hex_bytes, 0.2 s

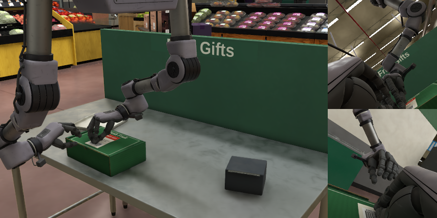R -268 531 1271, -42 84 -34, -76 -54 -37, 0, tips 14 43 122, 21 51 126, 5 49 126, -11 51 121, -28 49 109. L -324 498 1208, 58 50 64, -34 87 -37, 16, tips 15 -31 125, 22 -63 126, 5 -62 125, -12 -62 122, -31 -63 110. Base. Camera 1423, -1 31 95, 100 2 0

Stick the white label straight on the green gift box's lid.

82A7F677C800800800FFF80080080080080080080080D8038008008007F881C800800800800800800800D5B800800800800800800800800800800800800800800800800800800
